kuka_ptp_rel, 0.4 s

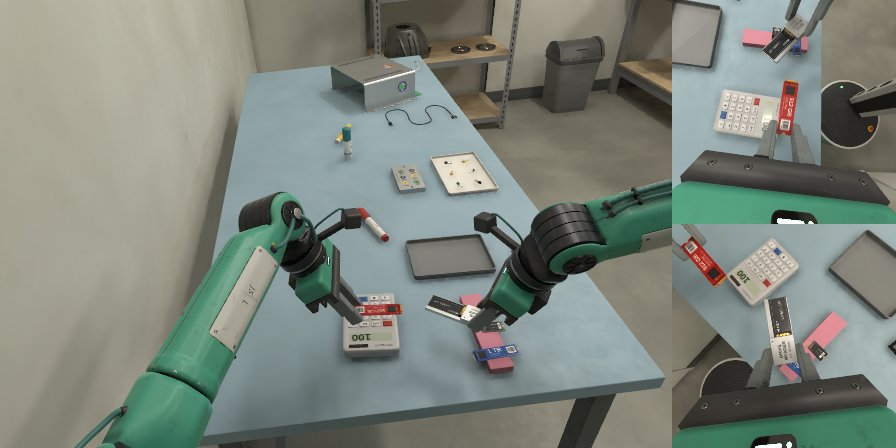R joints 38 91 -61 136 57 -53 39, 428 -376 103, 42 13 -90, 28 -96 -1, 34. L joints 68 -10 -66 57 -96 90 -70, 565 -228 125, -34 -36 -87, -74 67 1, 21. Torso joints 692. Camera 161 102 682, 64 -49 -59, -66 -75 -8

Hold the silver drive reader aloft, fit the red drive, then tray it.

R: PTP_REL {A1 2.64, A2 -6.00, A3 2.70, A4 -4.93, A5 11.92, A6 -2.29, A7 -23.32}
R: GRIP(0.0)
L: GRIP(0.0)
